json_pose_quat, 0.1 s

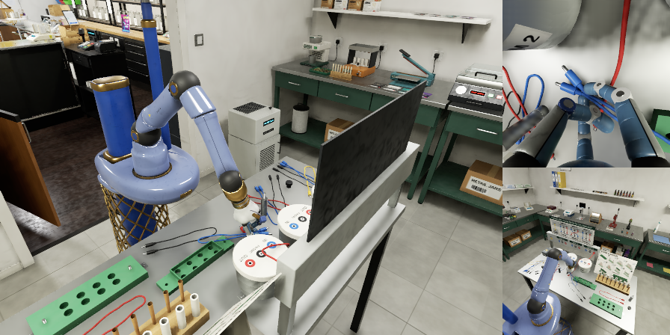R 559 87 13, 21 29 -94, -54 -76 -35, 16, tips 0 28 101, 10 -1 144, -10 0 144. Base. Camera 1102 -564 794, -57 64 -51, 75 67 2
{"arm": {"position": [0.559, 0.087, 0.013], "rotation": [0.170, -0.937, 0.299, -0.055], "gripper": 0.016, "thumb": [0.000, 0.028, 0.101], "index": [0.010, -0.001, 0.144], "middle": [-0.010, 0.000, 0.144]}, "base": [0.000, 0.000, 0.000]}

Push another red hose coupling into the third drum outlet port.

{"arm": {"position": [0.560, 0.087, 0.019], "gripper": 0.001, "thumb": [0.000, 0.028, 0.103], "index": [-0.002, 0.000, 0.138], "middle": [0.002, -0.004, 0.137]}}
